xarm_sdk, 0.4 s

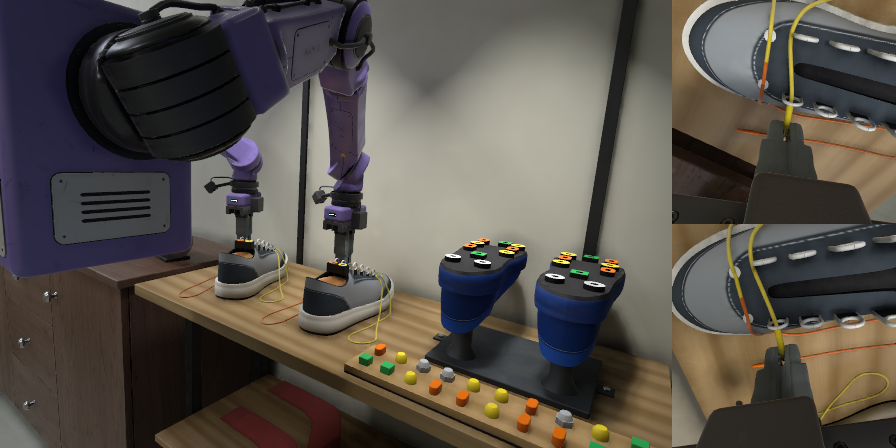R 568 -47 888, 0 0 -100, -100 -6 0, 4. L 528 242 888, 0 0 -100, -92 -39 0, 4. Base. Camera -131 -578 1124, 77 61 -17, 63 -78 5
right.set_servo_cartesian([567.5, -47.3, 888.4, -179.9, 0.1, -86.5])
right.set_gripper_position(33)
left.set_servo_cartesian([528.0, 242.0, 888.0, -179.8, 0.0, -67.3])
left.set_gripper_position(33)
base.move(0.0, 0.0, 0.0)

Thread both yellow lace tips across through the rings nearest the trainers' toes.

right.set_servo_cartesian([558.7, 21.9, 970.4, -180.1, 7.1, -86.5])
right.set_gripper_position(0)
left.set_servo_cartesian([497.3, 303.3, 969.1, -180.1, 6.9, -67.3])
left.set_gripper_position(0)
